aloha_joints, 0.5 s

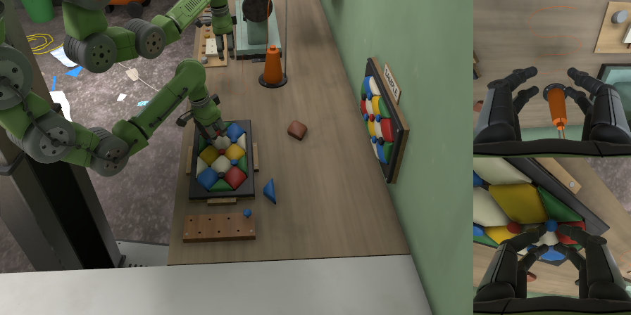R joints -59 13 15 79 143 114 65, 342 240 839, 11 21 -97, -72 69 7, 17, tips 18 -15 147, 18 18 146, -18 14 146, -18 -14 147. L joints 58 -12 76 44 134 128 -3, 328 586 929, 6 8 -99, -17 98 7, 46, tips 18 31 146, 18 -31 147, -18 -31 146, -18 31 146. Torso joints 739. Base. Camera 643 -774 1704, -17 72 -68, 98 17 -6
[1.004, -0.211, 1.328, 0.772, 2.344, 2.238, -0.060, 0.37, 0.018, 0.031, 0.146, 0.018, -0.031, 0.147, -0.018, -0.031, 0.146, -0.018, 0.031, 0.146, -1.022, 0.222, 0.260, 1.387, 2.501, 1.996, 1.132, 0.13, 0.018, -0.015, 0.147, 0.018, 0.018, 0.146, -0.018, 0.014, 0.146, -0.018, -0.014, 0.147, 0.739, 0.000, 0.000, 0.000]

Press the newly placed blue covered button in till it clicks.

[1.004, -0.212, 1.328, 0.773, 2.344, 2.238, -0.061, 0.37, 0.018, 0.031, 0.146, 0.018, -0.031, 0.147, -0.018, -0.030, 0.146, -0.018, 0.031, 0.146, -1.020, 0.226, 0.267, 1.386, 2.492, 2.011, 1.122, 0.04, 0.018, -0.008, 0.146, 0.018, 0.010, 0.146, -0.018, 0.009, 0.146, -0.018, -0.007, 0.146, 0.739, 0.000, 0.000, 0.000]
